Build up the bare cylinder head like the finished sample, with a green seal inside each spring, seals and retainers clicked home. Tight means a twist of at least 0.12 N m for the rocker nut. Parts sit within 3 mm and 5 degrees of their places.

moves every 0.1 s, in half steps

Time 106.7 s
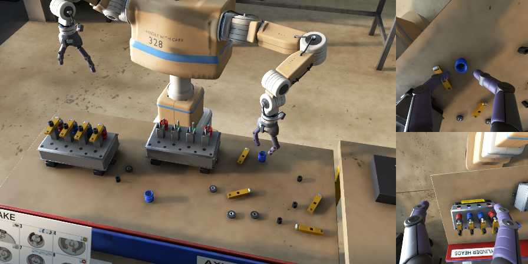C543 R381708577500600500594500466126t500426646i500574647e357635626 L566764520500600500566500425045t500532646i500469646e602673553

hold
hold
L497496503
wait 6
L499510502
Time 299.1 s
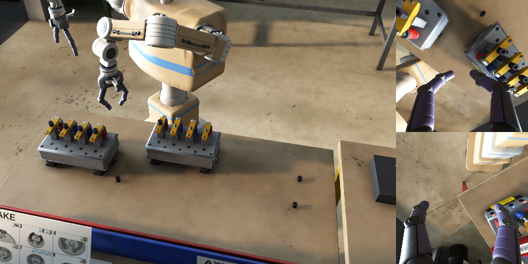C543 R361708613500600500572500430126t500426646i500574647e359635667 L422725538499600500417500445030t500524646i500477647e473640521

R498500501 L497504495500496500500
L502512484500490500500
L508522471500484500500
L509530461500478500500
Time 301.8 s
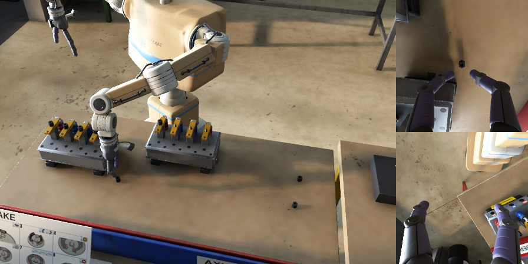C543 R361708613500600500572500430126t500426646i500574647e359635667 L424766493501600500497500400030t500524646i500477647e472673507

L506512502
L506528502501500502500
L506540502
L506542502
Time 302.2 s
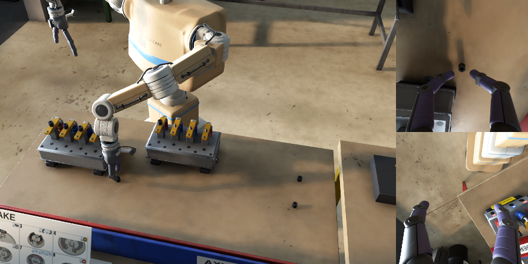C543 R361708613500600500572500430126t500426646i500574647e359635667 L425772493500600501497500400030t500524646i500477647e472676507

L503538503
L501526502
L504514501
L504506501
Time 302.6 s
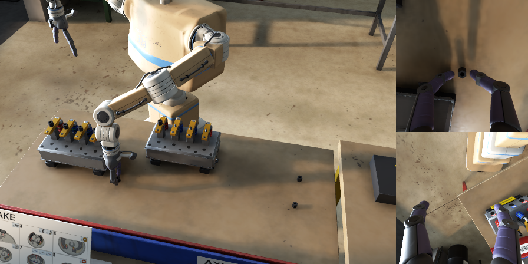C543 R360708613500600500572500430126t500426646i500574647e359635667 L425778493500600501497500400030t500524646i500477647e471681508

hold
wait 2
Lt500494500i500505500
hold
Lt500494500i500505500
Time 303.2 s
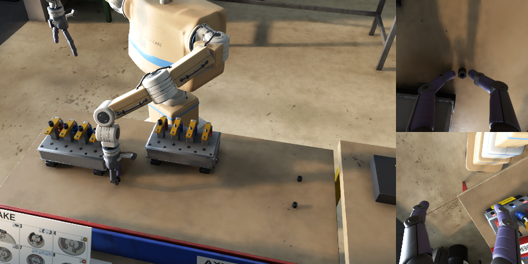C543 R361708613500600500572500430126t500426646i500574647e359635667 L425778493500600500497500400022t500519646i500480647e471681508

Lt500494500i500505500
Lt500494500i500505500
Lt500494500i500505500
Lt500497499i500504499
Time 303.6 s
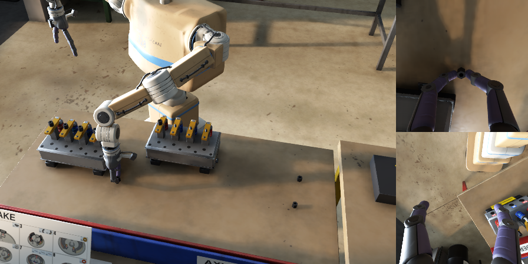C543 R361708613500600500572500430126t500426646i500574647e359635667 L425778493500600500497500400013t500514647i500484647e471681508

Lt500492496i500513495
Lt500487493i500521490
Lt500485493i500523489
L504490501t500485493i500523489
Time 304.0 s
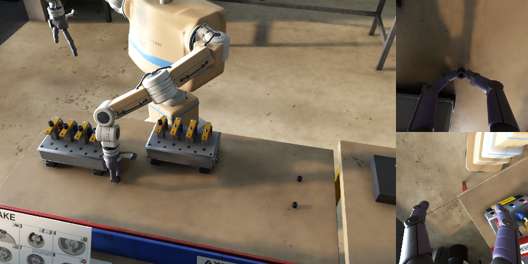C543 R361708613500600500572500430126t500426646i500574647e359635667 L425778493500600500497500400010t500512646i500485646e471681508

L502476499
L502462499500494500500
L504450501500484500500
L504444509500474500500
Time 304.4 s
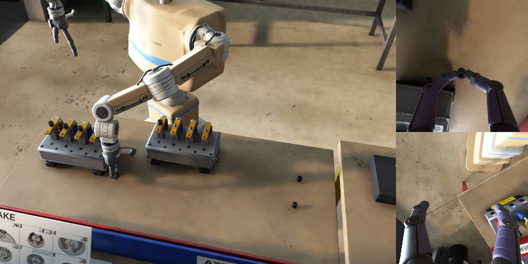C543 R361708613500600500572500430126t500426646i500574647e359635667 L425771492499600500502500400010t500512646i500485646e472677507

L505442520500466500500
L507442529501462498500e505466497
L507444535501460498500e507466498
L504446538500460500500e503466503
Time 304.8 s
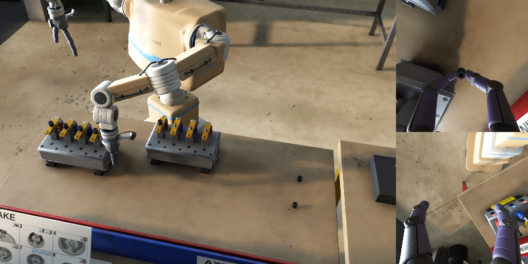C543 R361708613500600500572500430126t500426646i500574647e359634667 L425760497500600500528500404010t500512646i500485646e475669505

L505450541500460500500e503464505
L505450543502460501500e502456509
L506454547502460499500e499464510
L508456546502460499500e499464512
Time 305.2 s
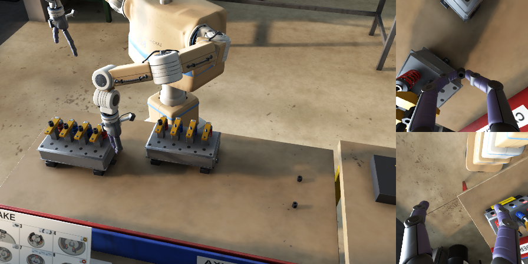C543 R361708613500600500572500430126t500426646i500574647e359635667 L425750506500600500554500416010t500512646i500485646e477661506

L508454548501460498500e498462514
L506456547500462500500e498462516
L505458549502462501500e498466516
L507460552502460501500e497464518
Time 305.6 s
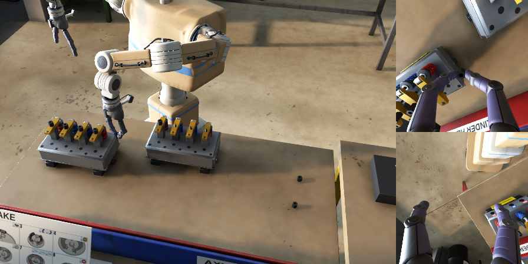C543 R361708613500600500572500430126t500426646i500574647e359635667 L426741516500600500576500435010t500512646i500485646e477653509

L507462552502460501500e495472517
L505460551500460500500e495472519
L505462551501460498500e494470523
L506464554502460499500e494472523
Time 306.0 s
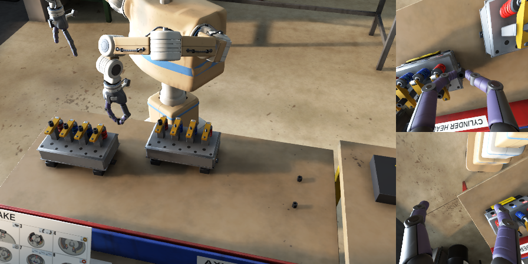C543 R361708613500600500572500430126t500426646i500574647e359635667 L427733527500600499591500459010t500512646i500485646e477646513

L506466555502460501500e496470524
L506466555500460500500e495472526
L508470554500462500500e492480523
L507478550502466501500e491490516
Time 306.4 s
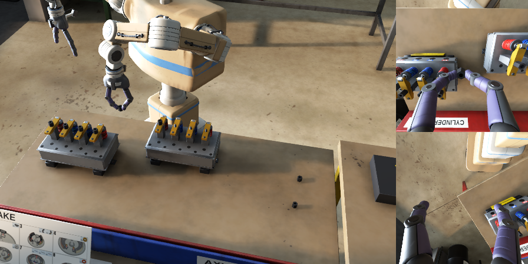C543 R361708613500600500572500430126t500426646i500574647e359635667 L428727539500600499599500487010t500512646i500485646e476640518

L505486541502472501500e489498511
L505494526500482500500
L505496514500492500500
hold
